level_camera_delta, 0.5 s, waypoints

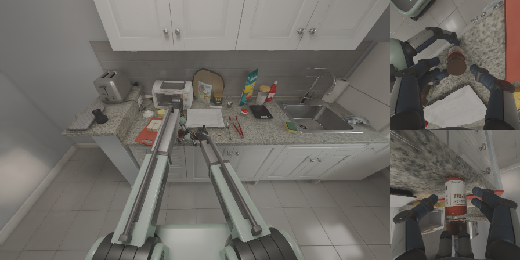R -96 734 674, -57 65 50, -66 0 -75, 65, tips 0 -41 145, 12 40 147, -12 40 146. L -105 672 682, 1 100 2, -78 -1 63, 57, tips 0 38 145, 12 -36 146, -12 -36 146. Camera 1689, 0 70 72, 100 0 0

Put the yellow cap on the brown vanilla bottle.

R581487477479515490499t500500500i500500500m500500500 L527469501530492486497t500498501i500502501m500501501
